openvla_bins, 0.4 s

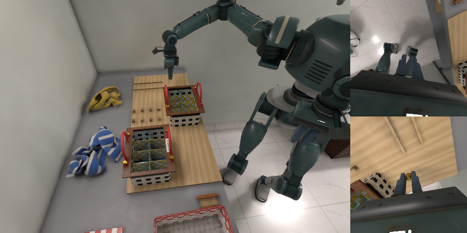R -26 -230 949, 0 69 72, 12 -72 69, 15. L 374 71 504, 0 70 72, -86 -37 36, 14. Base. Camera 614, 0 -70 -72

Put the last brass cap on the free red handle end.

157 140 65 130 169 169 0 128 128 128 128 128 128 32 128 128 128
